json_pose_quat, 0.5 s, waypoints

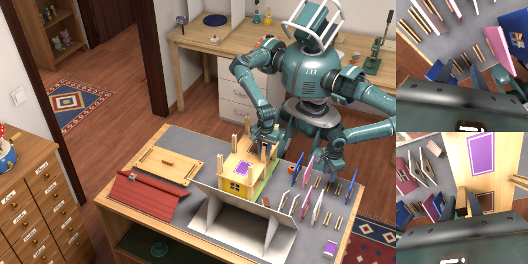R 492 88 211, 1 0 -100, 25 -97 0, 30. L 359 335 124, 0 0 -100, -53 -85 0, 42. Base. Camera 1546 820 1419, -52 -56 -65, -69 72 -6
{"right": {"position": [0.492, 0.088, 0.211], "rotation": [0.001, -0.992, -0.127, -0.004], "gripper": 0.030}, "left": {"position": [0.359, 0.335, 0.124], "rotation": [0.001, 0.961, -0.277, 0.003], "gripper": 0.042}, "base": [0.000, 0.000, 0.000]}

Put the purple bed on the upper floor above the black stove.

{"right": {"position": [0.490, 0.076, 0.282], "rotation": [-0.003, -0.992, -0.129, 0.000]}, "left": {"position": [0.434, 0.432, 0.117], "rotation": [0.005, 0.992, -0.115, 0.045], "gripper": 0.054}}
